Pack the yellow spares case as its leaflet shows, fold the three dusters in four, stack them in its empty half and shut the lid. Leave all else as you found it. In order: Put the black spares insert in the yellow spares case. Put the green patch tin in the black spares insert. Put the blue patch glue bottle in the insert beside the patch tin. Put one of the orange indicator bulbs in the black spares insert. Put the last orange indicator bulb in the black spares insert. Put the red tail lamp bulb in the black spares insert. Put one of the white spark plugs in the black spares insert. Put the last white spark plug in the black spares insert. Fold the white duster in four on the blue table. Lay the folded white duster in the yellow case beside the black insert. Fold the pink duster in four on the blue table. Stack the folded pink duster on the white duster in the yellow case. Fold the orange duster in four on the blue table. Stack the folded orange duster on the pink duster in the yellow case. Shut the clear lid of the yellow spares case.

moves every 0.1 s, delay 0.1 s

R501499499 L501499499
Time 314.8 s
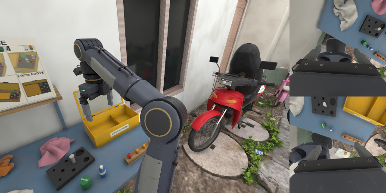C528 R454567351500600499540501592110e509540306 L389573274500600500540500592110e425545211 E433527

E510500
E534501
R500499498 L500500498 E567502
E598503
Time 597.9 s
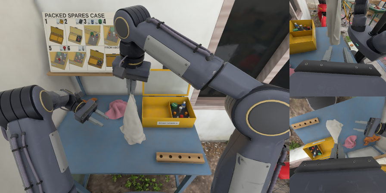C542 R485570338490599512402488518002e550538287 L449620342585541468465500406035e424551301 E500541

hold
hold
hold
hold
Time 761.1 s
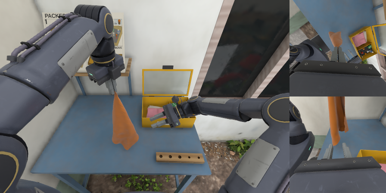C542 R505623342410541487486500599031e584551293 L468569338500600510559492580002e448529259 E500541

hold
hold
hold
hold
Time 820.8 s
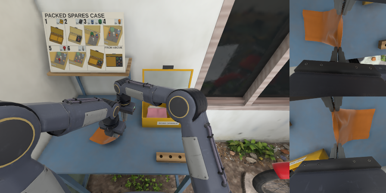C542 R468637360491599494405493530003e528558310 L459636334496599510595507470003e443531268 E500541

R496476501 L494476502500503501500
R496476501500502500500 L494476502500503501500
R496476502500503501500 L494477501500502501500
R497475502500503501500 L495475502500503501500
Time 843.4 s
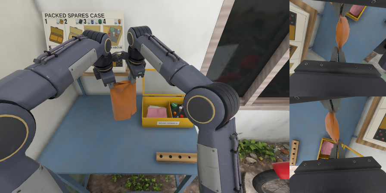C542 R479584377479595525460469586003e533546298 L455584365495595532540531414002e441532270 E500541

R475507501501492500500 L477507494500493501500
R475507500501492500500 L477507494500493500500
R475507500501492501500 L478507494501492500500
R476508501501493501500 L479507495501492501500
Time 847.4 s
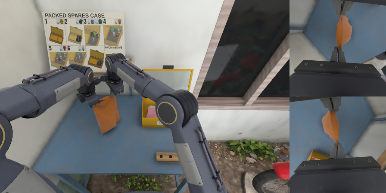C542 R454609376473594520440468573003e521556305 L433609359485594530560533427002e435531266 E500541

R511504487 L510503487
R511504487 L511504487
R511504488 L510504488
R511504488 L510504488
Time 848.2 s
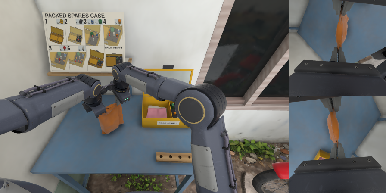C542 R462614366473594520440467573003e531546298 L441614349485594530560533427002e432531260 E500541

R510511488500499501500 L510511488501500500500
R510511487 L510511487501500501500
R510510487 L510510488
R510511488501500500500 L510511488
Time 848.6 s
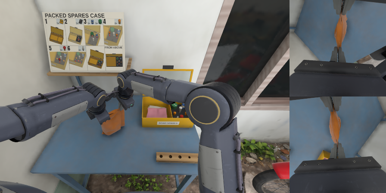C542 R466619361472594520440467573003e536544296 L445619344485594531560534427002e431531259 E500541

R510512488 L510512487501500500500
R510511487501500501500 L511511487
R510511487 L510511488501500501500
R510511488 L510511488
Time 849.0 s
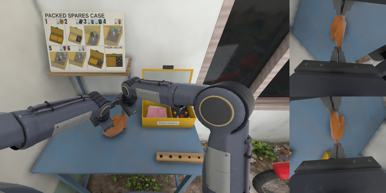C542 R470625356472593521440465572003e540541293 L450625339484593532559535428002e432531258 E500541

R510512489 L509513488
R510514489501500500500 L509514489
R509515489501500501500 L509514489
R508513489 L509513489501500501500
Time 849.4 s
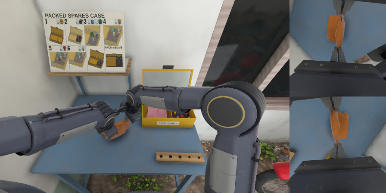C542 R474631352471593522441464572003e542540291 L454631334484593532559536428002e434530259 E500541

R505507493 L505508493
hold
hold
hold
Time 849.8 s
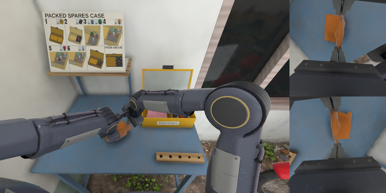C542 R475633350471593522441464572003e543540291 L455633333483593533559537428002e436530259 E500541

hold
hold
R500499499501500500500
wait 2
R500500499
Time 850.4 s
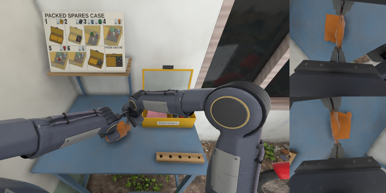C542 R475633350471593523441464572003e543540290 L455633333483593533559537428002e436530259 E500541

hold
hold
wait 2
R504505494 L504506494
R508512490 L508512490
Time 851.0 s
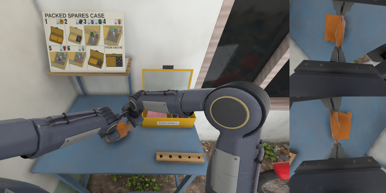C542 R475634350471593523441464572003e543540290 L455634333483593533559537428002e437530259 E500541

R510514489501500501500 L510514488
R509514489 L509514489501500501500
R509515488 L509515489e521499503
R509515488 L509515488501500500500
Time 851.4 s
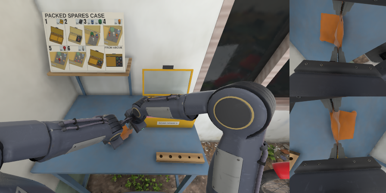C542 R479640345470593523441463572003e544539289 L459640328482592534559538428002e444530261 E500541

R509514489501499501500 L509514488501500500500
R509514489 L509515489
R509514488 L509515489
R509515488 L509514488501500501500
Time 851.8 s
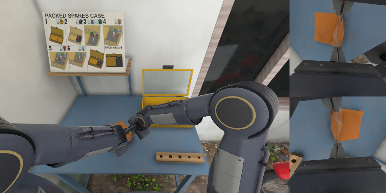C542 R483647341469592524441462571003e545539289 L463647324482592535559539429002e453530262 E500541

R509515489501500500500 L508514488
R509515488 L509515489
R509514488501500501500 L509515489
R509514489 L509515489501500500500
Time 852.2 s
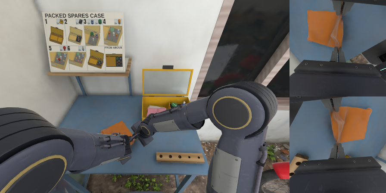C542 R487654336469592525441461571003e543539290 L466654319481591536558540429002e466532263 E500541

R509514489 L508514489
R508514489 L508513489
R506511491501500500500 L507511491500500500500
R505507494 L505507493
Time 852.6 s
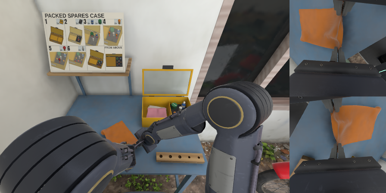C542 R490660331468591525441460571003e540540290 L470660315480591537558541430002e478536261 E500541

R504505494 L504505494
R504505494 L504505494
R504505495 L503506494
R504506495 L503506495
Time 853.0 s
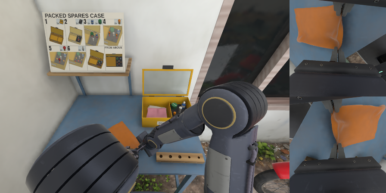C542 R492663329468591526442459570003e539540291 L472663312480591537558541430002e483538260 E500541

R504506494 L504505495
R503505494 L504505495
R502503495 L503504495
R502502497
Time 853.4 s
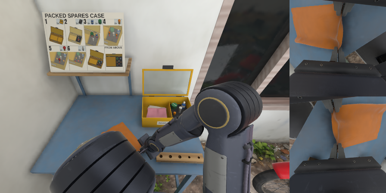C542 R494665327468591526441459570003e537540291 L473666310480591537558541430002e487540259 E500541

L501501498
hold
hold
hold
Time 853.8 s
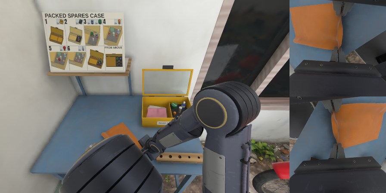C542 R494666327468591526441459570003e537541291 L474666310481591536558541430002e488540259 E500541

L499499499
hold
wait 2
R500499499500500500516 L500498499500500500517
R500498499
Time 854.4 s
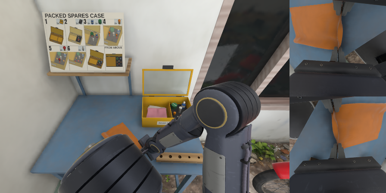C542 R494666327468591526442459570003e537541291 L474666310480591536558541430002e487540259 E500541

hold
hold
hold
R500499499 L500499499
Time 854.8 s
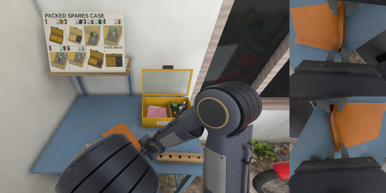C542 R494665327468591526442460570019e538540291 L474666310480591536558541429019e487540259 E500541

R502498497499500499500 L502498497499500499500
R503498494498500498500 L504498495498500498500
R504498494497500498500 L504498494498500498500
R504498494497500498500 L504498494498500498500
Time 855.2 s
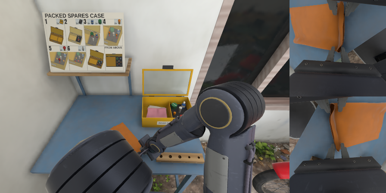C542 R495665326470592524441462571019e540540290 L475665309482592534559538429019e483538260 E500541

R504498494498500498500 L504498494497500498500
R504497494498500498500 L503497494497500498500
R503492496497500497500 L502492496497500497500
R501486498496500497500 L501486498496500497500
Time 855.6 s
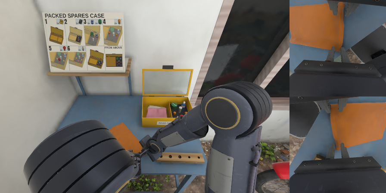C542 R497664323473594520440467573019e542539289 L477664306485594531560533427019e475535262 E500541

R500483499496500497500e511495492 L500484499496500497500
R500483499496500496500 L500484498496500497500
R500484498496500496500 L501483498496500496500
R500485499496500497500 L501484499497500497500
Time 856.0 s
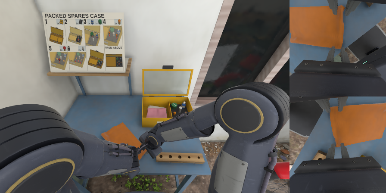C542 R497657323478596514438475574019e547537285 L477657306490596525561526425019e457531265 E500541

R500490499 L500491499498500498500
L500497499
hold
hold
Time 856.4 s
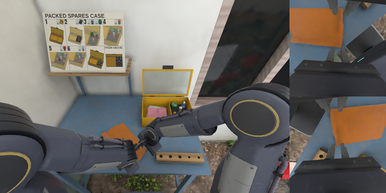C542 R497654323480597511438478575019e548536284 L477654306493597522562522425019e452530264 E500541

hold
hold
L500500499
L499501499
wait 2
